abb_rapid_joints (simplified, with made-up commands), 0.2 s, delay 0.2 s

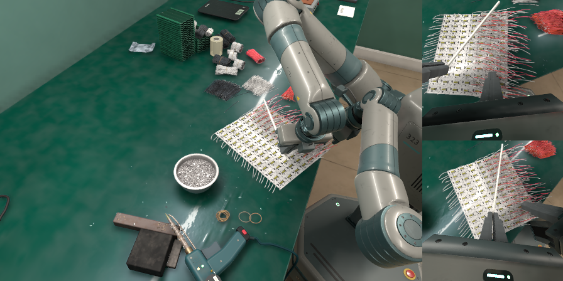R joints -42 146 59 128 126 -94 10, 393 -258 919, -17 -40 -90, -91 41 -1, 4. L joints 98 -16 -74 124 -104 86 69, 269 -265 880, 15 -47 -87, -95 -31 0, 0. Torso joints 480. Camera 893 112 1575, -36 -58 -73, -85 52 1
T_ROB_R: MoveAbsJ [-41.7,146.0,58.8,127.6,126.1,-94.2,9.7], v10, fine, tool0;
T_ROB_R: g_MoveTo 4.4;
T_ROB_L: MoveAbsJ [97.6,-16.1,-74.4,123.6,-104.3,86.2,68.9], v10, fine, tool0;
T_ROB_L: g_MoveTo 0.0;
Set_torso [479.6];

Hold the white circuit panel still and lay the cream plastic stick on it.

T_ROB_R: MoveAbsJ [-46.3,146.1,59.2,129.7,123.3,-91.2,14.3], v100, fine, tool0;
T_ROB_R: g_MoveTo 0.2;
T_ROB_L: MoveAbsJ [97.4,-16.2,-74.8,123.6,-104.3,86.2,69.0], v10, fine, tool0;
T_ROB_L: g_MoveTo 0.1;
